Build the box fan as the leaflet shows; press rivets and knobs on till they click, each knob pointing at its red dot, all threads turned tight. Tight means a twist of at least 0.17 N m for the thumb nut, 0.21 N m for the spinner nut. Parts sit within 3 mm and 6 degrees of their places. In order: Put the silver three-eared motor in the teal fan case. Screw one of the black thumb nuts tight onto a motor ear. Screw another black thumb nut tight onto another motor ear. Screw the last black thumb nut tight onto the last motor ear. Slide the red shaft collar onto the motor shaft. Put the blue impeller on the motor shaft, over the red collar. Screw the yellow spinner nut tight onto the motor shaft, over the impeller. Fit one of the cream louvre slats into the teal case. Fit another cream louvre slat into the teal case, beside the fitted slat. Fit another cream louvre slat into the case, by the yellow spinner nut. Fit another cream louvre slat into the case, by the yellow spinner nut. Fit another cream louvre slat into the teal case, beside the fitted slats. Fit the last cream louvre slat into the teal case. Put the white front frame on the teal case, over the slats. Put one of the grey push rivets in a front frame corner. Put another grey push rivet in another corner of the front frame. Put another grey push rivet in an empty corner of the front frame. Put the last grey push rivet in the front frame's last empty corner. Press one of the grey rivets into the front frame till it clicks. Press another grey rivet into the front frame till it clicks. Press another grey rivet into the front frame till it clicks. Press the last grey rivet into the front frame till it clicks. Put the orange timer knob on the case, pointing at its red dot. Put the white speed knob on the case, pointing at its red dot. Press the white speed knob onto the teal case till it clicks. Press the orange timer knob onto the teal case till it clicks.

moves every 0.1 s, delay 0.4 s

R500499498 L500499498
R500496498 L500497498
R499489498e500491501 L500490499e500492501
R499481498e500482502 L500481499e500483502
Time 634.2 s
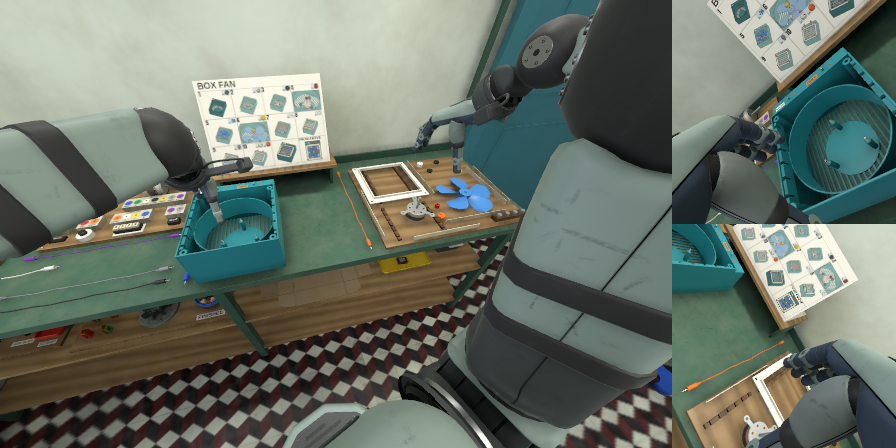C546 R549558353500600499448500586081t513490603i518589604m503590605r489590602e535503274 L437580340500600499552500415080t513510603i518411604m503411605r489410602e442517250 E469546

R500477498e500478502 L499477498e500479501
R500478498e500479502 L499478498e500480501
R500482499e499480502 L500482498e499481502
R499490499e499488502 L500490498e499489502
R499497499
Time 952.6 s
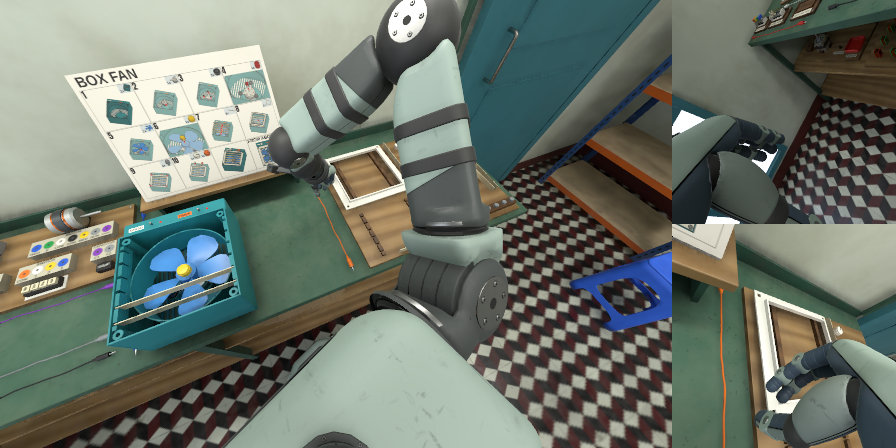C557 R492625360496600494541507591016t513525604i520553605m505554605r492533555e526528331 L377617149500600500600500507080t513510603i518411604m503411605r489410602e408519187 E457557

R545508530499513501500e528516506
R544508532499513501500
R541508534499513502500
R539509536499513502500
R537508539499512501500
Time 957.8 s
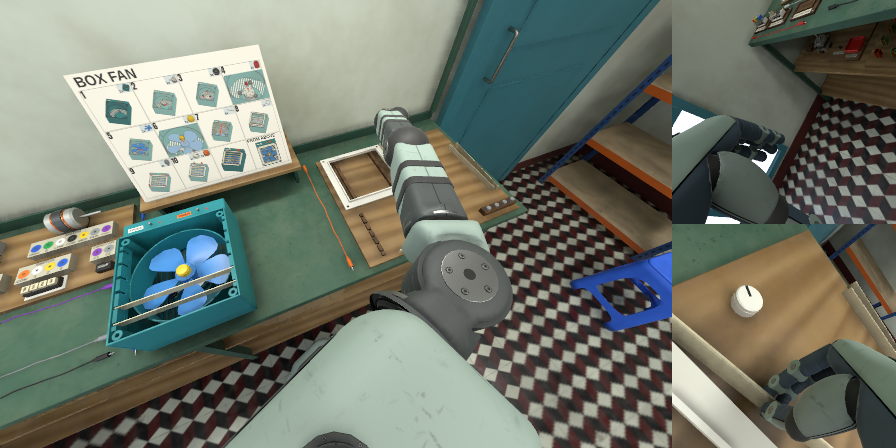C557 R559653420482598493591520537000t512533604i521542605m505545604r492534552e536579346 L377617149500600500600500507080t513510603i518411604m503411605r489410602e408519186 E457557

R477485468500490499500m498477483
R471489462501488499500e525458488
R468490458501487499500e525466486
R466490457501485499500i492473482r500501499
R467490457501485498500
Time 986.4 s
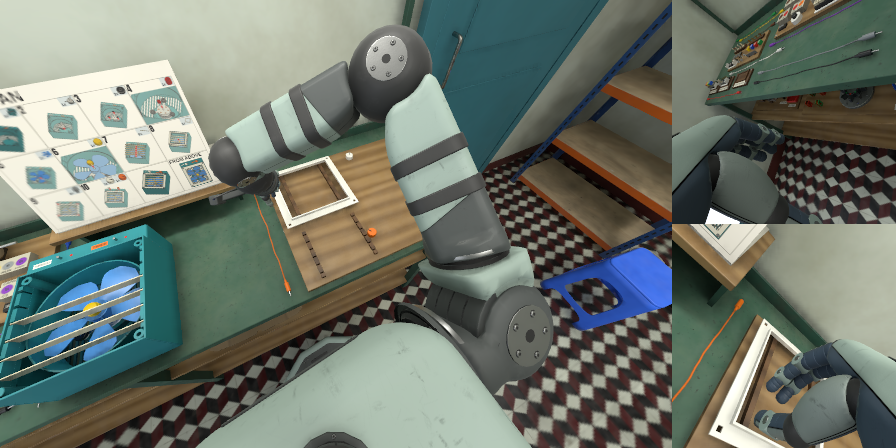C557 R466617347503600498489502599016t513525604i520554605m505554606r492534555e521532318 L359617186500600500598500479080t513510603i518411604m503411605r489410602e399519214 E473557

E555500
hold
hold
hold
hold
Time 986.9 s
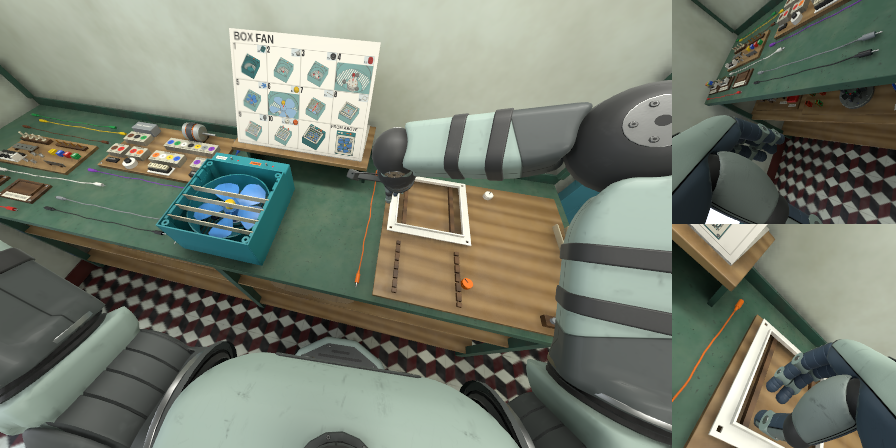C557 R541617345502600497550502587016t513525604i520554605m505554606r492534555e568532289 L359617279500600500566500425080t513510603i518411604m503411605r489410602e408519278 E510557

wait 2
R515502495500504501500
R530504490499508501500
R543506487499512501500
R551508485499515502500e523498489
R554509484498515502500e524498487
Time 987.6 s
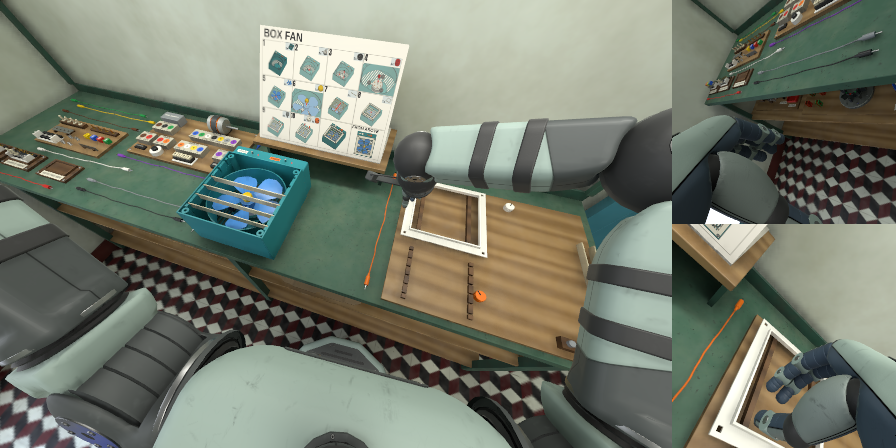C557 R547617343501600497555502584016t513525604i520554605m505554606r492534555e571532285 L362617287500600500562500422080t513510603i518411604m503411605r489410602e411519283 E513557

R553508483498515502500e527503487
R553508483499516502500
R554509484499516502500
R554509484499515502500
R554509483499515502500
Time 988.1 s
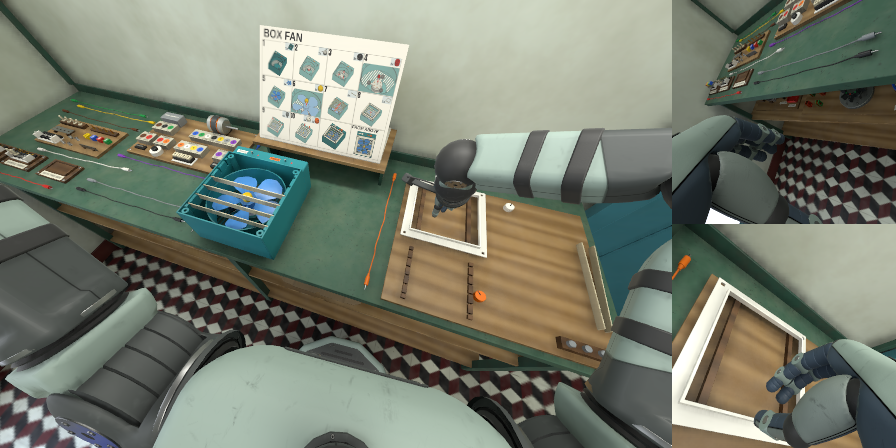C557 R570621336498600494572506569016t513525604i520554605m505554606r492534555e583532280 L362617287500600500562500421080t513510603i518411604m503411605r489410602e410519283 E513557

R554508483499515502500
R554508484499515502500
R554508484500515502500e522513484
R553509483500516502500e521516485
R554509483500516502500
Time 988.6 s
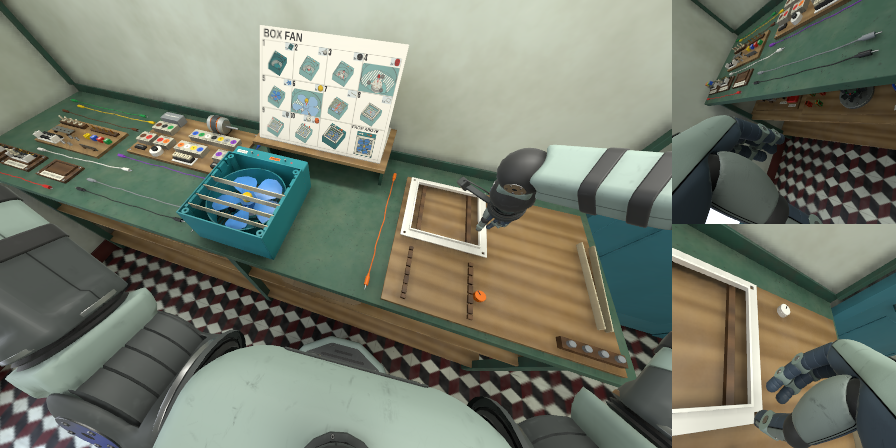C557 R598626328491599494589510545016t513525604i520554605m505554606r492534555e599535271 L362617287500600500562500421080t513510603i518411604m503411605r489410602e410519283 E513557

R553509484500515503500
R553508483500515503500
R553508483500515502500
R552509484501515502500
R552509483501516502500
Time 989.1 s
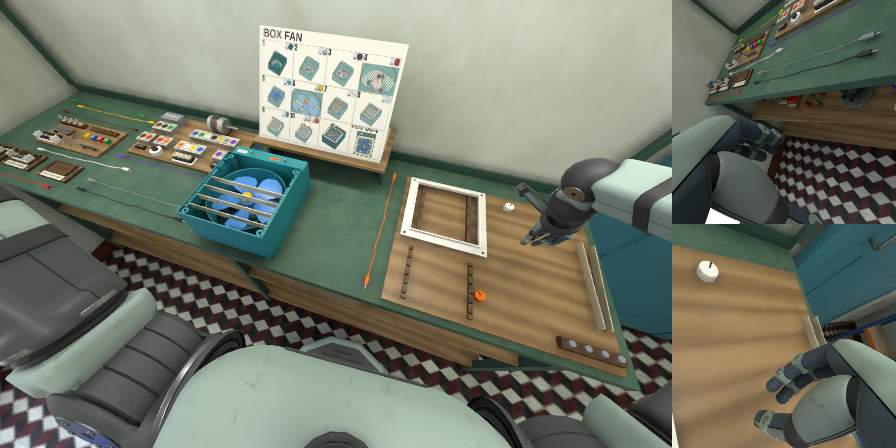C557 R627631319485599496597515517016t513525604i520554605m505554606r492534555e610542263 L362617287500600500562500421080t513510603i518411604m503411605r489410602e410519283 E513557

R553508483501516502500
R552508484501515502500
R547509485501514502500
R543508485501513501500e491543524
R531510490501509500500e491540517
